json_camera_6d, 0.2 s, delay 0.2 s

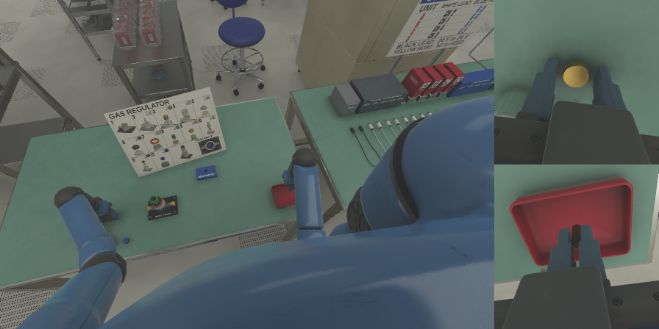R 183 92 878, 0 49 87, 98 -19 11, 11. L -560 216 870, 0 49 87, 98 -19 11, 41. Base. Camera 882, 0 -49 -87
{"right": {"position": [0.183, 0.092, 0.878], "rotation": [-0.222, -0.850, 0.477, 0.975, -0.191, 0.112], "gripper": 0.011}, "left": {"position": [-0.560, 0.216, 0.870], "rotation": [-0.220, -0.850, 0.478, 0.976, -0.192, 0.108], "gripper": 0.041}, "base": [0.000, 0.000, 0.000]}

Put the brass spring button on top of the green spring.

{"right": {"position": [0.184, 0.092, 0.878], "rotation": [-0.222, -0.851, 0.477, 0.975, -0.191, 0.113], "gripper": 0.000}, "left": {"position": [-0.559, 0.216, 0.870], "rotation": [-0.220, -0.850, 0.478, 0.976, -0.192, 0.108], "gripper": 0.001}, "base": [0.000, 0.000, 0.000]}
